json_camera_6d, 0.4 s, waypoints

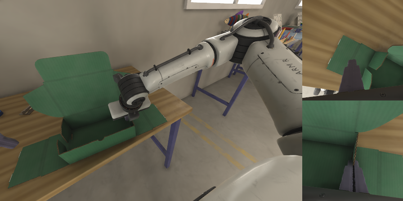R -103 75 510, -23 39 89, 89 -29 36, 2. L -406 123 329, 10 57 81, 42 -76 49, 0. Base. Camera 409, 0 -78 -63
{"right": {"position": [-0.103, 0.075, 0.510], "rotation": [-0.397, -0.873, 0.283, 0.888, -0.289, 0.357], "gripper": 0.002}, "left": {"position": [-0.406, 0.123, 0.329], "rotation": [-0.900, -0.299, 0.317, 0.425, -0.762, 0.488], "gripper": 0.000}, "base": [0.000, 0.000, 0.000]}

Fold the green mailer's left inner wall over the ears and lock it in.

{"right": {"position": [-0.103, 0.077, 0.513], "rotation": [-0.384, -0.877, 0.288, 0.888, -0.266, 0.374], "gripper": 0.000}, "left": {"position": [-0.456, 0.155, 0.325], "rotation": [-0.621, -0.529, 0.579, 0.749, -0.617, 0.240], "gripper": 0.000}, "base": [0.000, 0.000, 0.000]}
